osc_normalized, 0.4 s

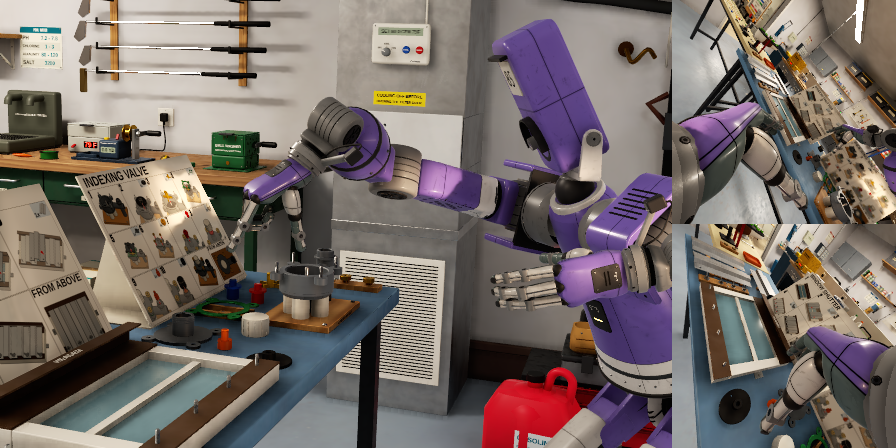R 706 -5 1074, 5 -7 -100, 100 3 5, 72, tips 15 -12 123, 15 106 124, 6 44 75, -10 40 66. L 421 284 1082, 33 -93 -18, -92 -36 17, 96, tips 15 12 123, 21 -106 124, 4 -106 125, -13 -107 122. Base. Camera 1173 1318 1373, -40 -90 -18, -92 40 3

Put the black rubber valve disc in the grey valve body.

[-0.029, 0.026, -0.009, 0.089, 0.063, -0.043, -0.49, 0.000, 0.000, 0.000, 0.000, 0.000, 0.000, 0.000, 0.000, 0.000, 0.000, 0.000, 0.000, 0.000, 0.000, 0.000, 0.000, 0.000, 0.000, -1.00, 0.000, 0.000, 0.000, 0.000, 0.000, 0.000, 0.000, 0.000, 0.000, 0.000, 0.000, 0.000, 0.000, 0.000, 0.000]
